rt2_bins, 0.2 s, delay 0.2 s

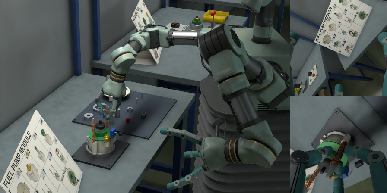R 563 -118 135, 27 6 -96, -93 29 -24, 25, tips 0 -20 146, 17 10 146, -18 10 147. L 388 480 331, 82 -43 -37, -56 -72 -41, 142, tips 0 82 147, 71 -41 147, -71 -41 147. Base. Camera 575 1543 1062, -9 -89 -46, -100 9 2

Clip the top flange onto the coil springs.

0 127 115 148 127 114 132 173 128 123 128 133 130 128 124 131 128 128 128 128 128 128 128 0 128 128 128 128 128 128 128 128 128 128 128 128
